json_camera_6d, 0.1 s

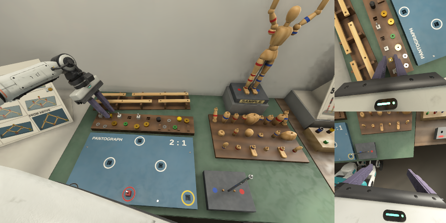R 387 148 221, 0 65 76, 96 21 -18, 128. L -278 5 665, 36 68 64, -28 73 -62, 28. Base. Head 16 50. Camera 565, 0 -65 -76
{"right": {"position": [0.387, 0.148, 0.221], "rotation": [0.277, -0.733, 0.621, 0.961, 0.212, -0.179], "gripper": 0.128}, "left": {"position": [-0.278, 0.005, 0.665], "rotation": [0.890, -0.045, -0.454, -0.280, 0.731, -0.622], "gripper": 0.028}, "base": [0.000, 0.000, 0.000], "head": [0.281, 0.868]}

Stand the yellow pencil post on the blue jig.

{"right": {"position": [0.387, 0.149, 0.222], "rotation": [0.277, -0.733, 0.621, 0.961, 0.212, -0.179], "gripper": 0.128}, "left": {"position": [-0.278, 0.005, 0.665], "rotation": [0.890, -0.046, -0.453, -0.278, 0.732, -0.622], "gripper": 0.000}, "base": [0.000, 0.000, 0.000], "head": [0.281, 0.868]}
